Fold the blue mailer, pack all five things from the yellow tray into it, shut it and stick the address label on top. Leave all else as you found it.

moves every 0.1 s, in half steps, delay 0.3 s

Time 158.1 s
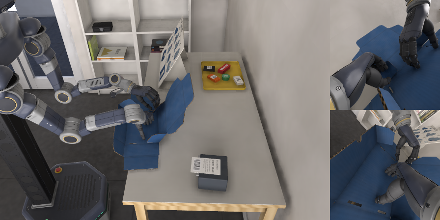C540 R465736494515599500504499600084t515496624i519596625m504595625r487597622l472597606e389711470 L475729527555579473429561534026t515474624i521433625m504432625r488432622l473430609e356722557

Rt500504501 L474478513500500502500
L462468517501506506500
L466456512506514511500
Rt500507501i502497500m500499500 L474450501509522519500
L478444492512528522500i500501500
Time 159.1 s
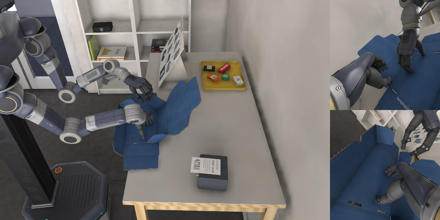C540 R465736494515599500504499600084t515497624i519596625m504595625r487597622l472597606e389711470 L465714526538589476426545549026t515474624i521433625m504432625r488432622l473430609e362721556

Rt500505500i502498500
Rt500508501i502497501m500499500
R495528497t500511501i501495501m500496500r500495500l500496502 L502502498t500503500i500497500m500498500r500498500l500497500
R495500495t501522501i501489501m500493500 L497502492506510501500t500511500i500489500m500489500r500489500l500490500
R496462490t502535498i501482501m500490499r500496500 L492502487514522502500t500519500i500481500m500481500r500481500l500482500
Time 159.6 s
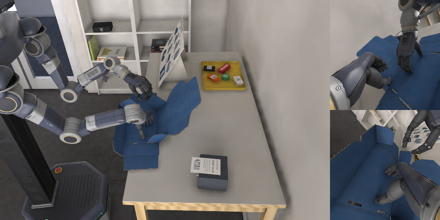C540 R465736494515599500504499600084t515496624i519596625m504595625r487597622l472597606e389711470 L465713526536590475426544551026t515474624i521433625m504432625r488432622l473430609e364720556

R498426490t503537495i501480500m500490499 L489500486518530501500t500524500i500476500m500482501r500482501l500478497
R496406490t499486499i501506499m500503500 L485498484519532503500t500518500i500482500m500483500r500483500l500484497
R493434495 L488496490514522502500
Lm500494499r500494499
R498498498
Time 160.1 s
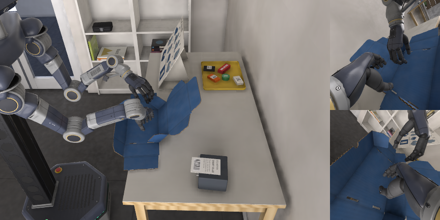C540 R465726492514599500504499600033t517532622i520577626m504583625r487592622l472593608e392709470 L463714523531593479435537567070t514496625i521410626m504413626r488412623l472408608e368719556

hold
R498494498 L498498498502502500500
R497472492502506500500 L495498493508514501500
R493452481504512499500 L493498485513524502500
R480458467504522501500 L491500483516528501500
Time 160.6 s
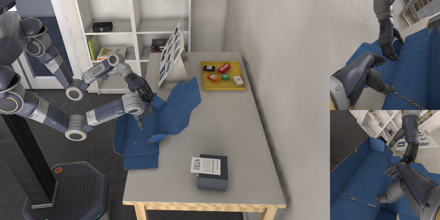C540 R465720492514599500504499600073t515503624i521591625m504591625r487592622l472593608e395707471 L462713522529594482440533573083t514502625i521404625m504404625r487404622l473405607e371717556

R468476459506530501500 L489500484518530501500
R459490454508534501500 L487500484519532503500
R455494451508536501500 L487500484519530503500
R455496451508538501500 L487500484518530501500
R457496451506536501500 L487502484518530501500
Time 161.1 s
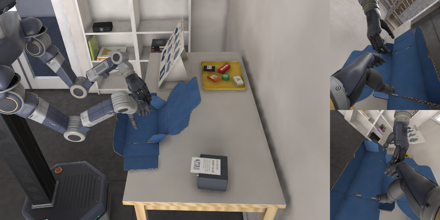C540 R460712484514599502522494597073t515503624i521591625m504591625r487592622l472593608e394708470 L460713519525596489459521589083t514502625i521404625m504404625r487404622l473405607e378714557

R457494451506536501500 L489510486516528501500
R457494451508536501500 L492520487513522502500
R456496455508536501500 L497542492508514501500
R456498457506536501500 L501560496
R453502466503536504500 L502572498
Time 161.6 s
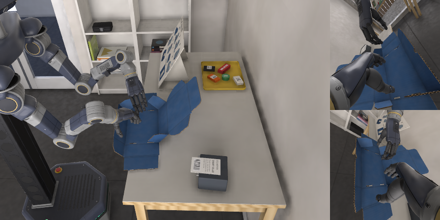C540 R448710470516599505555487583073t515503624i521591625m504591625r487592622l472593608e382715467 L458715515521598499485505599083t514502625i521404625m504404625r487404622l473405607e385709557

R451506476501536508500 L504572497500500500500
R451510486500536510500 L502562500
R450514493500536512500 L500548500
R447516497498534514500 L500536500
R447518497498534514500 L500528500
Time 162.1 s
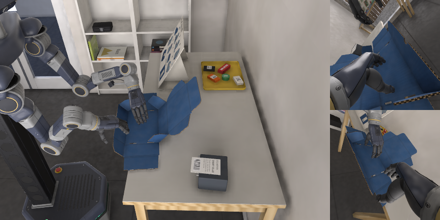C540 R436711461514599504580487558073t515503624i521591625m504591625r487592622l472593608e368721464 L459732514521598501489502599083t515502625i521404625m504404625r487404622l473405607e382712557

R457528495498530514500 L498530502t500499500
R468542491498526514500 Lt501498500
R487562486498516513500
R509574482498504511500 Li501499500
R536552487497500509500 Lt502497501
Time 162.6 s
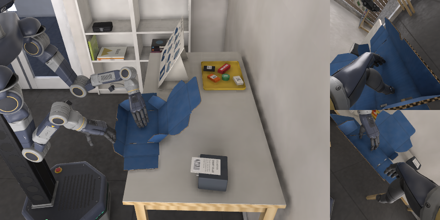C540 R422717459502600500595498531073t515503624i521591625m504591625r487592622l472593608e350724457 L458736513522597500489502599084t514504624i520405625m504404625r487404622l473405607e380713557

R559520498 Li502499500
R572508506i500503500 Lt503496501
R573508513499498504500i500506500m501505501
R570510528i501509500m501506501e571492544 Lt504493502i504501501
R563512544i502512499m502508500 Lt505491502i504502501
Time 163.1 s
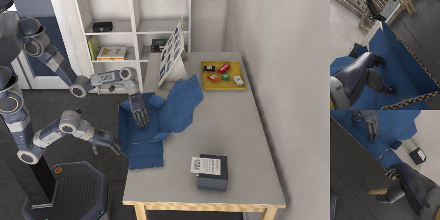C540 R428728455496600499597504525068t515503624i520585626m503586625r487592622l472593608e347724455 L459737513523597501489502599087t513506624i518403625m504404625r487404622l473405607e380713557

R550514562i503514499m502509500 Lt505489502i505502501
R536518575i503514498 Lt503491502
R516516578i501504499 Lt502488503i503504501m500502500
R500498569i501499500m503500501 Lt501484503i502506501m500503500
R482496572i503499500m500497500 Lt501482503i502507501
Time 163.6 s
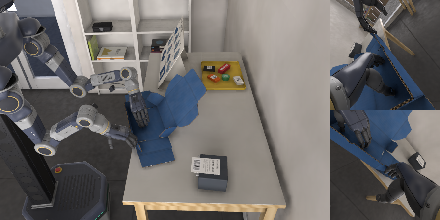C540 R443728464496600499597504525076t515503624i521594625m502594625r487592622l472593608e362722465 L459737514523597500488503599090t514509623i518403625m504404625r487404622l473405607e379713557

R467496577i506499501m500496500 Lt502484502i502503501m500502500
R457496565498494502500 Lt503489501i502494500m501500500
R450498549498498502500i508500501m500498500 Lt503494500i501487500m500499500
R454500524498504500500i505497501 Lt503498500i501487500
R461500511500506500500i503497500 Lt503501500i501488500m500498500
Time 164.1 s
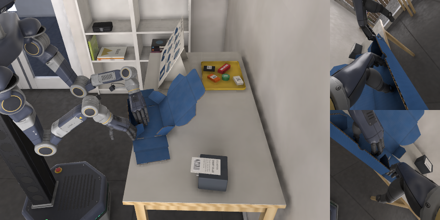C540 R440728479494600499597506523075t515503624i516593625m504592625r487592622l472593608e359722465 L459736514523597499489504599070t512499625i519421626m504407625r487404622l473405607e380713557

R478500504i501496500 Li502488500
R496498501i500495500 Lt503502500i502487500
R518490499500496502500 Lt503502500
R536478500500492502500 Lt503503500
R551466499500488500500i499498500
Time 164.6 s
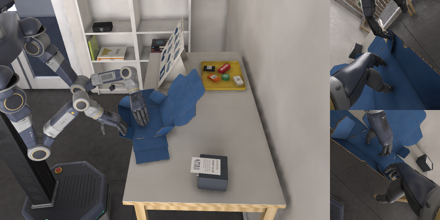C540 R430728485494600499598506519074t515503624i524593625m504591625r487592622l472593608e352724459 L459736514523597499489503599071t512498625i519419626m504405625r487404622l473405607e380713557

R557454498502484498500 Lm500499500
R552430493503478491500i498501500
R543416490504474487500i498502500 Li502485500
R525444492503482491500e550476530
R509482494
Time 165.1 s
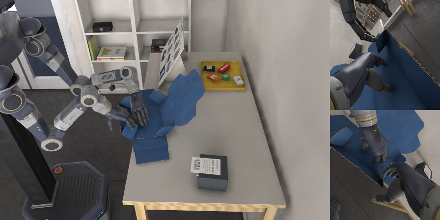C540 R441719485495600499595505530072t515503624i523588625m504591625r487592622l472593608e364721470 L459736514523597499489504599071t512498625i519420626m504405625r487404622l473405607e380713557

hold
Lt503503500
hold
hold
R504502499
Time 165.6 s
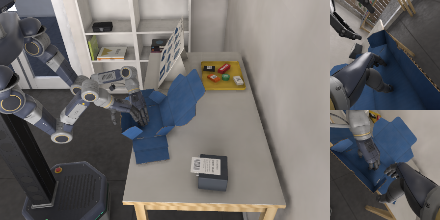C540 R446709484500600500592500540073t515503624i521590625m504591625r487592622l472593608e375716476 L459736514523597499489504599071t512498625i519420626m504404625r487404622l473405607e380713557

R504504497
R504502497
hold
hold
hold
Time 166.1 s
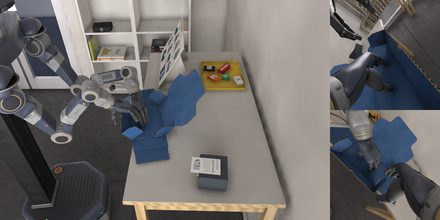C540 R446709484500600500592500540073t515503624i521590625m504591625r487592622l472593608e375716476 L459736514523597499489504599071t512498625i519420626m504404625r487404622l473405607e380713557

R514500502499484496500t500510500i500491500m500492500r500492500l501493501 L494494503t503491500i501495499m500509500r500512500l500509502
R529498505499470492500t500514500i500488500m500488500r500488500l501490501 L493458505t504477499i501502499m500512499l500509502
R536496506496464490500t500513500i500488500m500488500r500488500l500486501 L499422506502498500500t503464495i500516498m500514499l500506501
R530494507496464491500t500510500m500489500r500489500l500490500 L494414509500496500500t503465492i500519497m500513498r500507500l499504499
R528494507498464490500t501507500i500496500m500498500r500494500l500495500 L488432510496490501500t499505501i501501500m500502501r500503500l499498499
R530496507498464490500t500499500i500497500m500497500 L483456509492482499500t498514503i501499501m500504501r500510500l499504498
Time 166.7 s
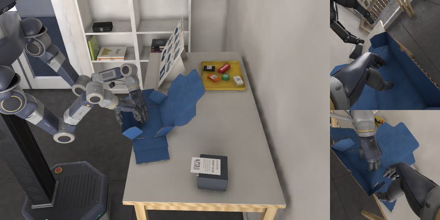C540 R451709484504600499585497553053t515513624i521580625m504582625r487582622l473584609e378715476 L459730515521598500489502599052t515483625i520419626m504414625r488414622l473416610e381712557

R532496507496464491500t500499500i500498500r500498500l500499500 L479476508487474498500m500503501r500505500l500508499
R534496506496464490500t501513498i500492499m500494499 L476490504486468498500m500505500r500505500l500504500
R532496507498464490500t500502500i500498500m500498500 L474496505484466499500t500499500m499500500r500503500l500504500
R532496507498464490500t500507499i500495499m500497499 L474498505484466499500t501485497i500507498m500502499r500503500l500502500
R532496507496464490500t499495501i500502500m500501500 L474496505484466499500t500501500i499500500m500502500l500502500
